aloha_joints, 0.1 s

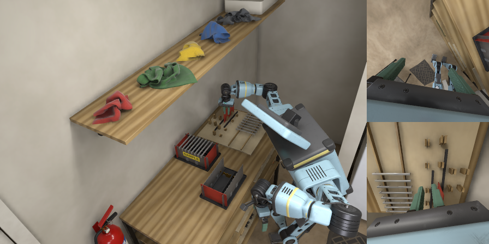R joints 113 106 -83 97 -88 95 -71, 294 -655 980, 0 1 -100, 89 -46 0, 20. L joints 8 122 32 127 121 -81 48, 365 318 1085, 0 0 -100, 0 -100 0, 110. Torso joints 421. Base. Camera 643 1025 2275, 0 -79 -62, -98 11 -14
[0.141, 2.127, 0.551, 2.211, 2.113, -1.408, 0.832, 1.00, 1.980, 1.851, -1.447, 1.695, -1.540, 1.664, -1.246, 0.18, 0.421, 0.000, 0.000, 0.000]

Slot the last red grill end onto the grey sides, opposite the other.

[0.133, 2.130, 0.549, 2.211, 2.110, -1.402, 0.832, 1.00, 2.024, 1.846, -1.485, 1.521, -1.578, 1.678, -1.314, 0.18, 0.423, 0.000, 0.000, 0.000]
